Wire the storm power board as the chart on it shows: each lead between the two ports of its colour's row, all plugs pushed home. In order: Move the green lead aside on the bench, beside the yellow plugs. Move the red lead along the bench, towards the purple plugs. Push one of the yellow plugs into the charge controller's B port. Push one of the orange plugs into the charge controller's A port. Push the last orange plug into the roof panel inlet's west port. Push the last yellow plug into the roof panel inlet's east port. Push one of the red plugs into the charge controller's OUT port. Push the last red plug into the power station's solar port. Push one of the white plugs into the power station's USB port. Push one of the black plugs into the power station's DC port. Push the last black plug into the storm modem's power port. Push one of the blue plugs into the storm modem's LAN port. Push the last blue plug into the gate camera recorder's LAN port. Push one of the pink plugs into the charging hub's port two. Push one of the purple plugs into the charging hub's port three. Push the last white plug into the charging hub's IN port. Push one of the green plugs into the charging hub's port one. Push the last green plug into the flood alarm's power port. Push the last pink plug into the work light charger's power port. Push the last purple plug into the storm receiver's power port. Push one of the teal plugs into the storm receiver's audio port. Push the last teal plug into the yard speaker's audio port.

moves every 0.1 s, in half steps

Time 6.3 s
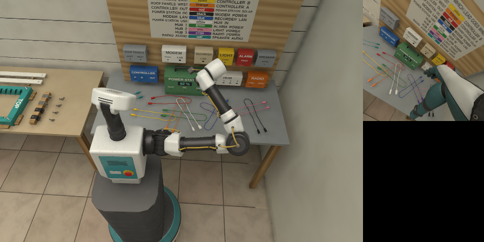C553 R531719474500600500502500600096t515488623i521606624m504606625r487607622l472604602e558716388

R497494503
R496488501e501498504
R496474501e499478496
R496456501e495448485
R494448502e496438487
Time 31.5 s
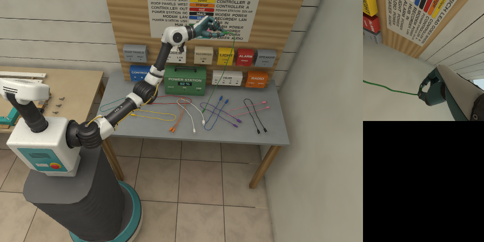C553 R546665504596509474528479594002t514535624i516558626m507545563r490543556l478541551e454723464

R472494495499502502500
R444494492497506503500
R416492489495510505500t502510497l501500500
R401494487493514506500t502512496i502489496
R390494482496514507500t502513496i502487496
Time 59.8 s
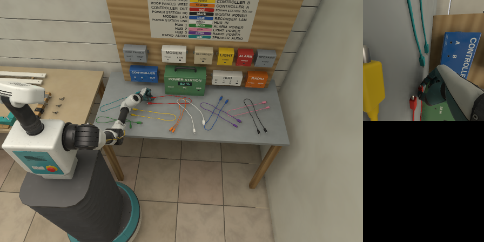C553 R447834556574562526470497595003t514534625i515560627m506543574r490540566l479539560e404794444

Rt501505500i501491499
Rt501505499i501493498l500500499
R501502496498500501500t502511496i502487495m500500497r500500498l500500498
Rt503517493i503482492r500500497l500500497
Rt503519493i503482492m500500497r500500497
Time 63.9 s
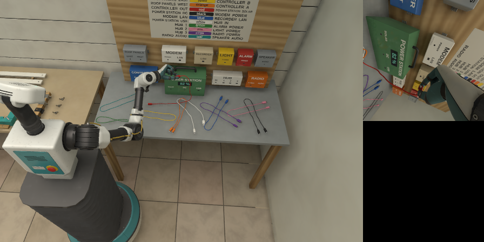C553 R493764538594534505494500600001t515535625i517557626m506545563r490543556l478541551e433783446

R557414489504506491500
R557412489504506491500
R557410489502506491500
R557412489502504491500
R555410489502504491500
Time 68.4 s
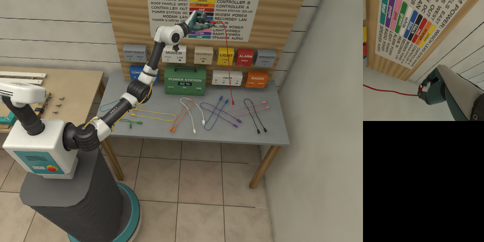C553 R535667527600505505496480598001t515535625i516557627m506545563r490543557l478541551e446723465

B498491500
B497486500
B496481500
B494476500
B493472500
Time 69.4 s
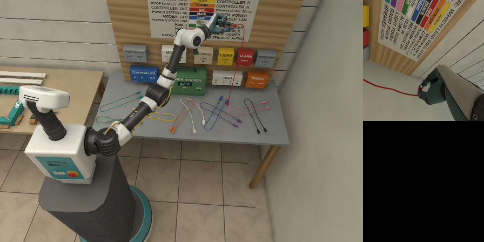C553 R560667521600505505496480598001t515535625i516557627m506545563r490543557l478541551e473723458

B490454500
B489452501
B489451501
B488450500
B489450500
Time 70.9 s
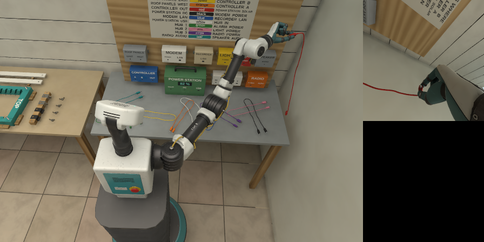C553 R626667505600505506495480598001t514535625i516557627m506545563r490543557l478541551e539723443

B495479500
B496484500
B498489500
B499494500
hold
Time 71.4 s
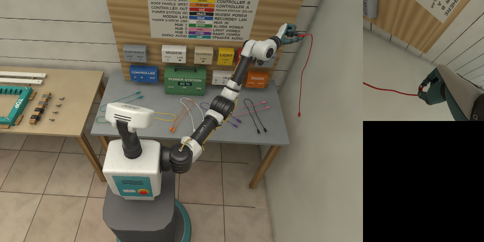C553 R635667503600505506496480598001t514535625i516557627m506545563r490543557l478541551e546723441

hold
hold
hold
hold
hold
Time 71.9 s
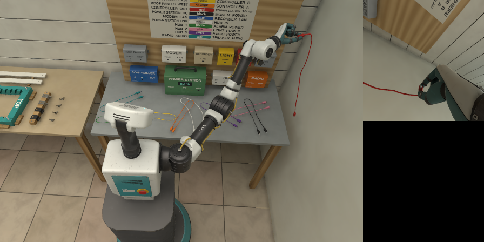C553 R635667503600505506495480598001t514535625i516557627m506545563r490543557l478541551e547723440

hold
hold
hold
R497496497
hold
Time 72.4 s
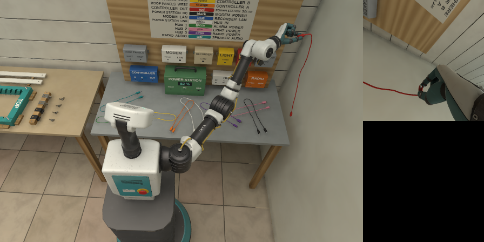C553 R635667503600505506495480598001t514535625i516557627m506545563r490543557l478541551e547723441

R497500497
R488518507497492503500
R478540518493484504500
R468564527488476507500
R460578529484472509500
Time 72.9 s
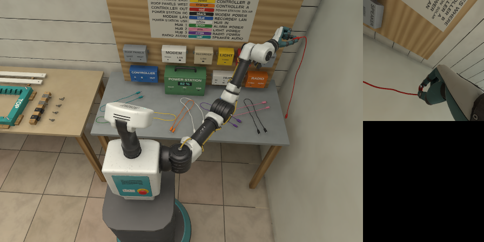C553 R632675507599508514487484598001t514535625i516557627m506545563r490543557l478541551e548729439

R452588529480466510500t502511497i502488496
R447592527478464510500t502513496i502486495r500500499
R444594523477462508500t503515495i503484494
R443594519475460509500t503517495i503483494
R441594518475458509500t503518494i503482493
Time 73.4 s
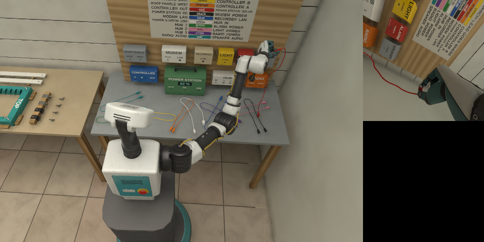C553 R620697515591518538461499592001t514535625i516556627m506545563r490543556l478541551e554744431

R438594517475458509500t503520493i503480492
R438594515475458509500
R435592513478458510500t503519493
R430590510478456510500
R428588509480456510500
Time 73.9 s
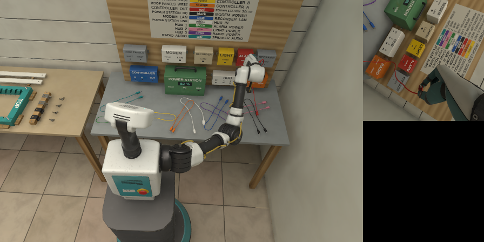C553 R602724520568536564429513569000t514535625i516556627m506545563r490543556l478541551e560753421

R427586507482456509500
R425584506484458510500
R424586502484456510500
R429586496486458510500
R432590485484456509500
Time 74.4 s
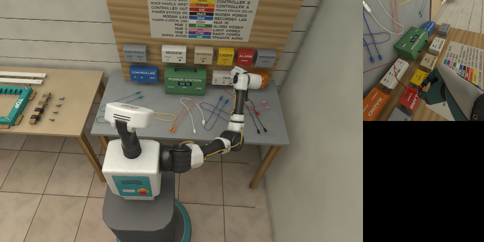C553 R583747522538550578408514536000t514535625i516556627m506545563r490543556l478541551e561758415

R437590473484458509500
R441590464484458509500
R444590459486458508500
R447592456486458510500
R451594455488460509500
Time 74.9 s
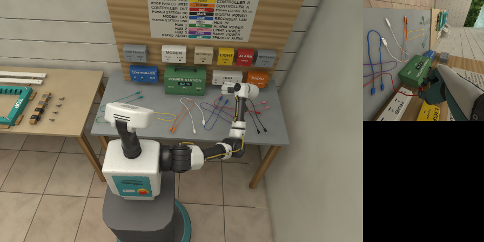C553 R567771514506562578401510499000t514535625i516556627m506545563r490543556l478541551e563762409

R463600454490464509500
R475604453492466508500
R487606452494472510500
R495606452496476509500t503517494i503481492m500501499
R501606450498478507500t502512496i502487495r500501499
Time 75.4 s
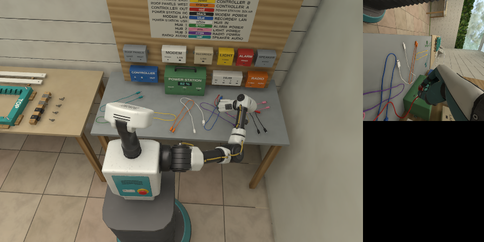C553 R561798503480565573404502473000t514535625i516556626m506545563r490543556l478541551e562768404

R505604449500480506500t502509497i502490496
R506606445502484506500t502511497i502490497
R507600442502488506500m500499501r500499500
R509584442501492504500t502511497
R514564444t502510497
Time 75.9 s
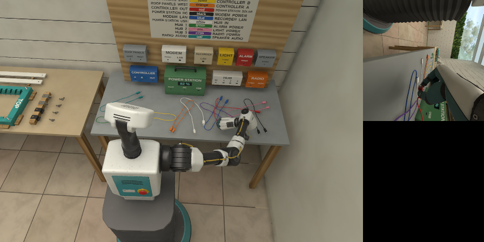C553 R562822491468563571408497461001t515535625i516557627m506545563r490543556l478541551e559773402

R514542453501498498500
R512528461
R510520468
R509518471498500501500
R504510482
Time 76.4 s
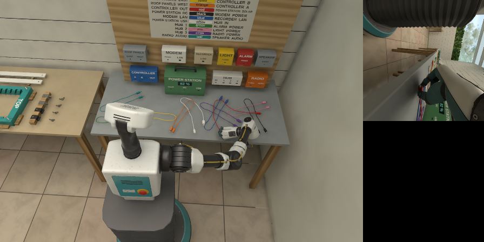C553 R566833480467563571409498459001t515535625i516557627m506545563r490542556l478541551e560774398

hold
R498496499
hold
hold
hold
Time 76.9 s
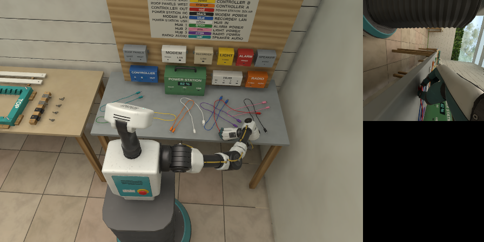C553 R567833479467563570409497459001t515535625i516557627m506545563r490542556l478541551e560774398

hold
hold
hold
hold
R498496501t501508498i501490497
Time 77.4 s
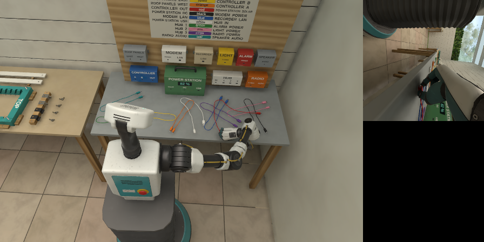C553 R567833479467563570409497459001t515535625i516557627m506545563r490542556l478541551e560774398

Rt500503499i500496499
R498496499502500499500t500499500i500501500
R498492499t500497500i500503500
R498476499t500495500i500505500
R498460499t501490500i499511499m500499504r500498503l500499503
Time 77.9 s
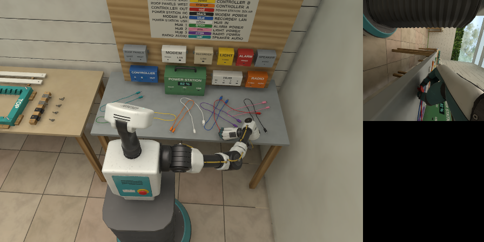C553 R567833480467563571409498459004t514533625i516559627m506545563r490542556l478541551e560774397

R497450497t501494500i499508499m500500505r500498506
R497446497t500498500i499504499m500498505r500498506l501498504
R497446497m500500506r500500503l501499504
R498450499t500502500i500499500m500500505r500500502l500500503
R496468499i500499500m500501504r500500502l500500503
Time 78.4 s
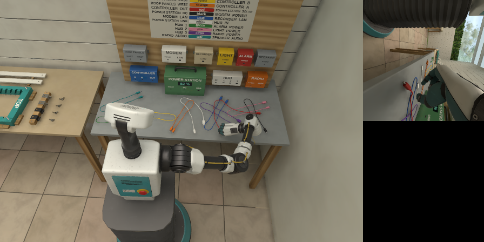C553 R567821479467563571409498460013t515527625i515567626m506543571r490540562l479539556e566769391

R498484499r500500502
Rm500500502r500500502
Rr500500502l501500501
Ri500499500
R489482499498498499500
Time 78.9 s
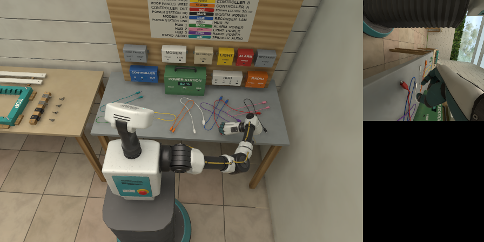C553 R567819479467563571409498459012t515528625i515566626m506544574r490540566l479539559e567768390

R473458499496496493500
R448438497493492488500
R419434493487486483500
R404440488487484481500
R398444484488484478500
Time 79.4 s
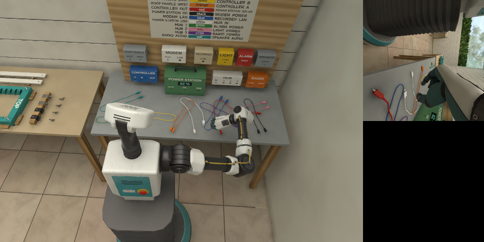C553 R550806478470573562413505451012t515528625i515566626m506544574r490540566l479539559e570763386

R408452481491488482500
R421458482492492486500
R444470486495494491500
R471484493498496494500
hold
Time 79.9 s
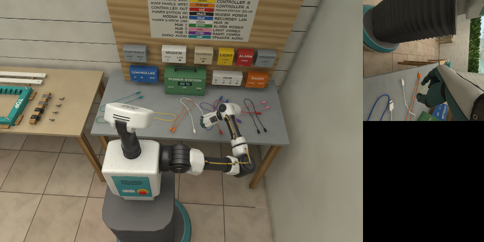C553 R536799474474578556417512445012t515528625i515566626m506544574r490540566l479539559e571762385

hold
hold
hold
hold
B502500506
B506500517
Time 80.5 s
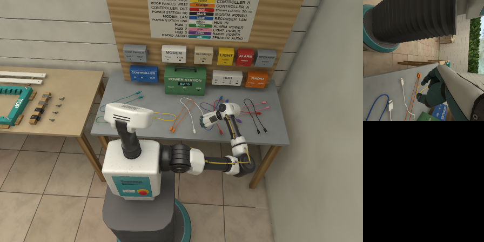C553 R535799475473578556418512444012t515528625i515566626m506544574r490540566l479539559e571762385

B511501530
B516501541
B520502552
B523502561
B526503570
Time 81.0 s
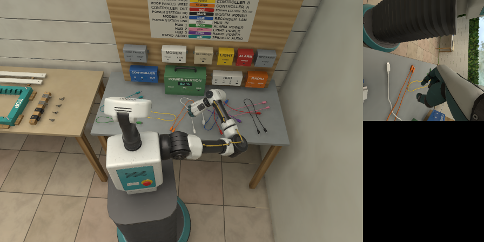C553 R518799495465578552427512433012t515528625i515566626m506544574r490540566l479539559e566762412

B528503575
B530504581
B530504583
B531503584
B530503581
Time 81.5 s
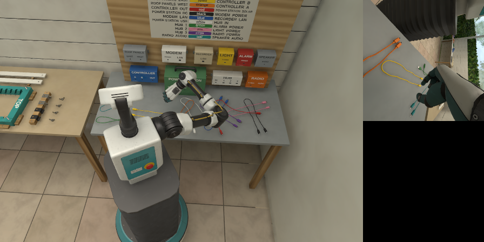C553 R473799526451578538451512414012t515528625i515566626m506544574r490540566l479539559e548762457

B528503576
B526503571
B523502563
B520502555
B516502544
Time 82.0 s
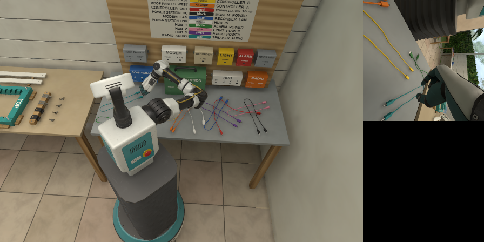C553 R436799539444578526472512405012t515528625i515566626m506544574r490540566l479539559e522762491

B512501532
B508500519
hold
hold
R502496496
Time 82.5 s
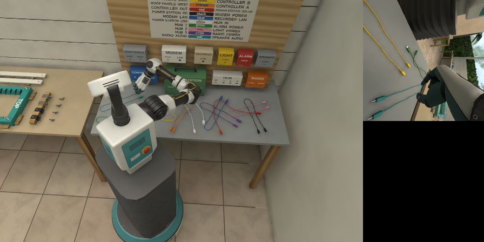C553 R428799540442578524477512403012t515528625i515566626m506544574r490540566l479539559e514762498

hold
hold
R490510490495496497500
R483524477490492493500
R473540465485488490500
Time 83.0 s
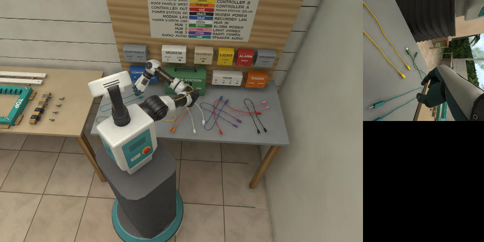C553 R426802537444581518480508402012t515528625i515566626m506544574r490540566l479539559e511767498

R471550462483486489500
R471562462483486489500
R474566468488488489500
R482562475491492491500
R489550483494496494500
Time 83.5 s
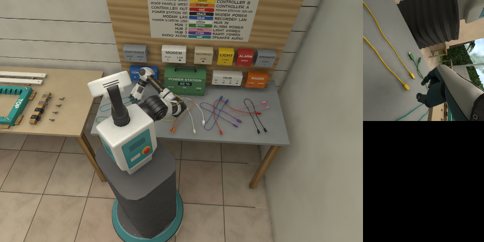C553 R420818529450586503490498401012t515528625i515566626m506544574r490540566l479539559e493785492

R497528489
R498510495
hold
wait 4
R498496499
hold
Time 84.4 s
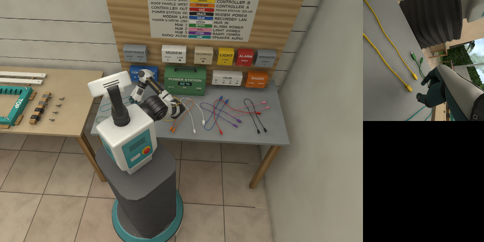C553 R420821529450587502490497400012t515528625i515566626m506544574r490540566l479539559e490787491

hold
hold
R502506496502504513500
R505514496504508527500
R509520496506510535500
R509518496506510535500
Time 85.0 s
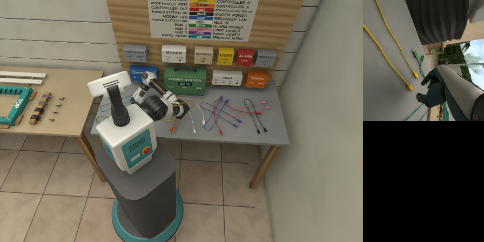C553 R420823529438578507486498401012t515528625i515566626m506544574r490540566l479539559e499785489

R507518495506510535500
R506518494505510532500
R502512496504506522500
hold
hold
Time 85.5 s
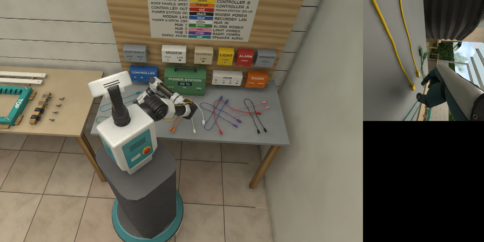C553 R421827528423563514481498402012t515528625i515566626m506544574r490540566l479539559e508782486

hold
hold
R492506502498498492500
R486516504496498486500
R486526504498498495500
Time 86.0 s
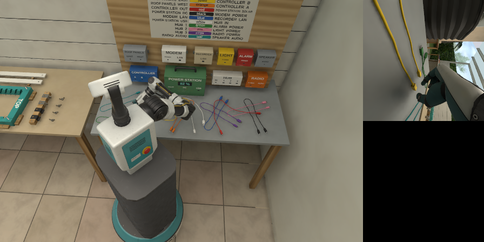C553 R420828529426566512482497402012t515528625i515566626m506544574r490540566l479539559e504784486

R497530501502500508500
R501526498503500511500
R502518496t500506500i500494500
R499508497
R498504495t501507500i500493500
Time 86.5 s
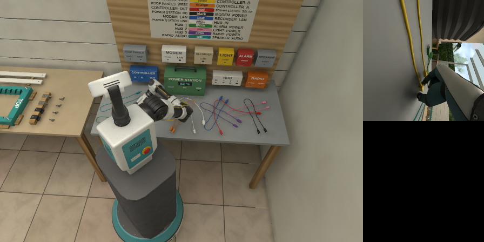C553 R419834529423563512482497402009t513530625i515564626m506544574r490540566l479539559e502787484

Rt501507499i501491499
R497504496t501507499i501491499
Rt501506500i501491499
Rt501503499i501492498
Rt502510496i502487495m500500497r500500498l500500499
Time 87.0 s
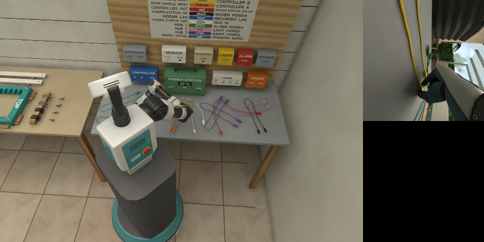C553 R419834528423562512482497402001t514536625i515559627m506544574r490540566l479539559e502787484

R500502500t503516493i504481492r500500497l500500497
R500496500t503517494i504479492m500500497
R499488502i504479492m500500497r500500497
R495480502t502515495m500500497r500500497l501501498
R488472501t502514495i501483493m500500497l501501498
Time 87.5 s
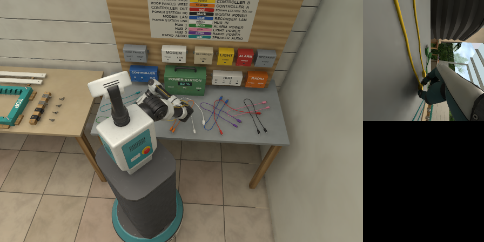C553 R419832529423563512482497402000t514537624i519558626m507544570r490540562l479540556e503786484

R481464501t502509497i499488496m500500497r500500497l500501498
R479464500t502508498i499490497m500500497l500500498
R484474501i500491497m500500497r500501497l500500498
Rm500500497l500501498
Rm500501498
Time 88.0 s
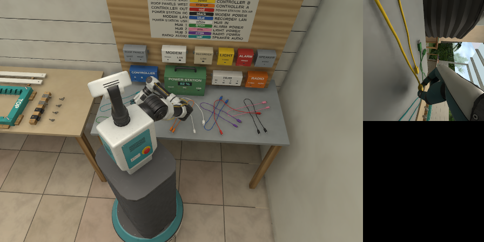C553 R416826529423563512482498402000t515535625i516558626m507544565r490541558l479541553e502785486

hold
Rr499502499
hold
R496484503501504498500
R492460511501514494500
R488442523501526489500
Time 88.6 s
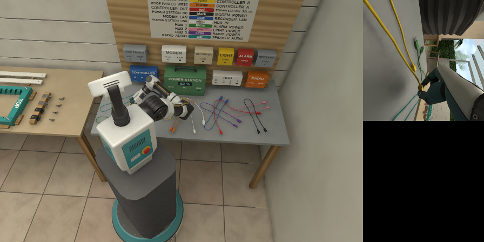C553 R415822531426565517476498403001t515536625i516558626m507545564r490543557l478542552e503784487

R485442533500538487500
R483446541500548487500t502511496i502489496m500500499
R485450546501556489500t502513496i502487496l500500499
R489452546502558492500t502514495i502486495
R496454546501560494500t502516494i503484494r500501499
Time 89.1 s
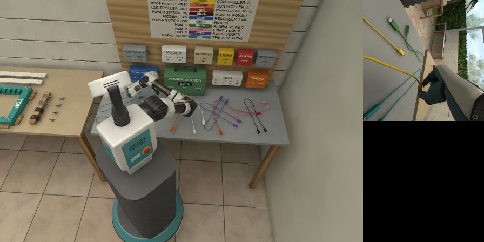C553 R412810543447572545437503422000t515536624i516558626m507545563r490543557l478542551e509779488

R503458545502560496500t502517494i503482493
R510468541503560499500t502518494
R518482539504560502500i503482493
R526500536501560503500
R533516536500558504500
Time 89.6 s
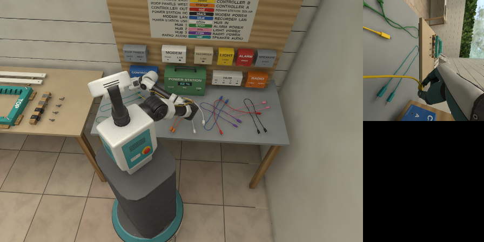C553 R417805554473572564409503459000t514536624i516557626m507545563r490543556l478542551e510782484

R539530532502558505500
R539536541502552505500
R536540555501542503500
R526534566502528501500
R514524564502516501500
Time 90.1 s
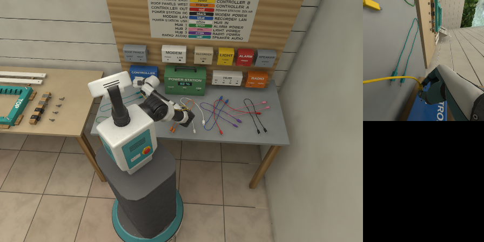C553 R427813567497571570400499496000t514536624i516557626m507545563r490543556l478542551e505790477

R505514546
R501506523
Rt502512496i502487496m500500499
Rt501508497i501491497
hold
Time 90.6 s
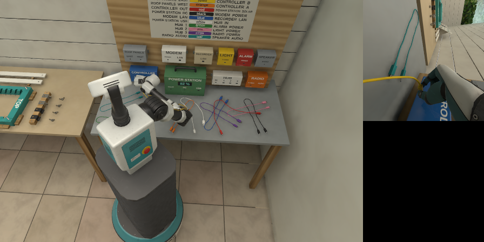C553 R428815573499571571400499499000t514536624i516558626m507545563r490543556l478542551e501790479

R499496497m500500501
Rt502510497
hold
hold
R499498506508512498500
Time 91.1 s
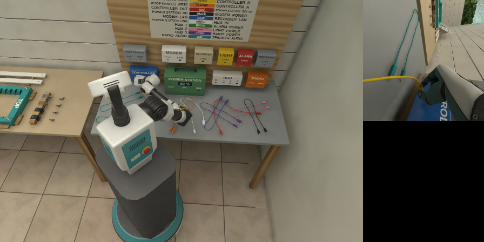C553 R428815573499570571400499499001t515535624i516558626m507545564r490543556l478542551e501790479

R499498515515520497500
R495498513513516498500t501511497
R497496510t501510497
hold
R500498504
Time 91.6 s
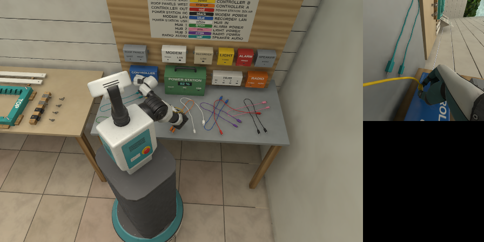C553 R428815576507566575400500508001t515536624i516558626m507545564r490543556l478542551e495795477

R500496504
R499496506r500499501
R501496507
R501496507500498500500
R501496507500496500500
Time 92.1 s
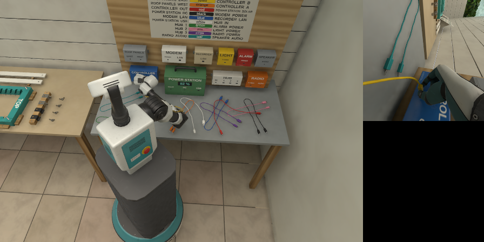C553 R428815578506566575400500508001t515536624i516558626m507545564r490542557l478542551e495794478

R501496507500496500500
hold
R501496503500498500500t501512496i502488496r500501499
Rt501513496i502487496m500500499
R499498502t502515495i503485495
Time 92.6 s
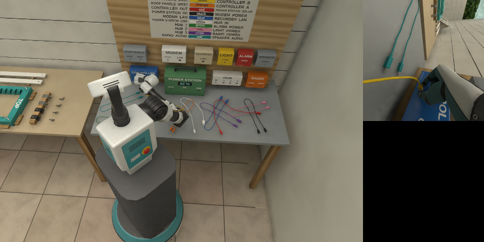C553 R428815579504566575400500505000t515536624i516558626m507545563r490543556l478542551e496793479

Rt502516495i503483494
R499500502t503525489i505474488
R500502504500498500500t503531485i505468483
R501502507498496499500t503532485i506468483
R502498508
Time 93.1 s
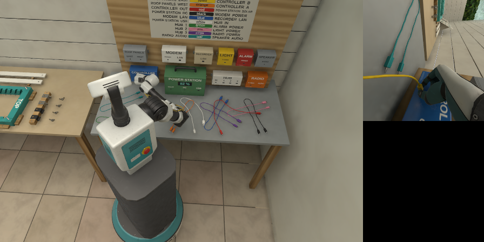C553 R428815579503566575400500504000t515537624i517557626m507545563r490543556l478542551e496793480

R500496509
R499494511
R499492511
R501492512
R500496513503498499500
